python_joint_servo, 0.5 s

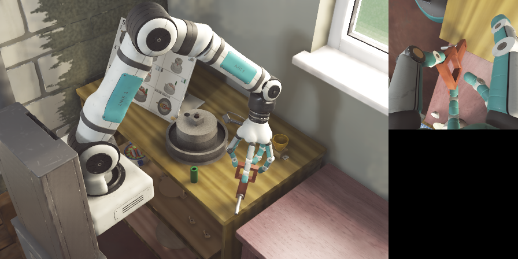R joints 22 24 110 -12 62 24, 450 -205 168, -30 -8 -95, 76 -63 -18, 54, tips 0 -36 146, 91 -30 145, 16 23 143, -23 34 147, -98 -32 141. Torso joints 682. Base. Camera -381 -832 1199, 53 54 -66, 72 -70 0
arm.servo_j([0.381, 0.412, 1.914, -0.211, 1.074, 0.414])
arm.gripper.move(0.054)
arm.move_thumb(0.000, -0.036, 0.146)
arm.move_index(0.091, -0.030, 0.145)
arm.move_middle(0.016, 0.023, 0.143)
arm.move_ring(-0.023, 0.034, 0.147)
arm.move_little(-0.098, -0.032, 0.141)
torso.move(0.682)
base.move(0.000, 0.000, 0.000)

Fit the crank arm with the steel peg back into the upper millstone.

arm.servo_j([0.278, 0.474, 1.888, -0.222, 1.143, 0.817])
arm.gripper.move(0.039)
arm.move_thumb(0.000, -0.025, 0.142)
arm.move_index(0.090, -0.030, 0.145)
arm.move_middle(0.016, 0.022, 0.143)
arm.move_ring(-0.017, 0.018, 0.142)
arm.move_little(-0.100, -0.033, 0.140)
